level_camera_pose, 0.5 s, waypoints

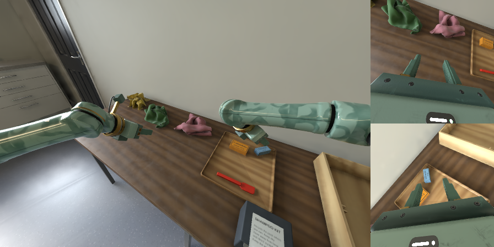R 296 338 360, 72 68 18, 24 0 -97, 52. L -170 318 385, 35 68 65, 88 0 -47, 56. Base. Head 8 37. Camera 505, 0 60 80, 100 0 0
R574585340572568518524500403052 L457580346535568565588500453056 B500500500 E500500

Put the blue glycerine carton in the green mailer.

R578589355571567520525501403052 L457579346535568565588500453056
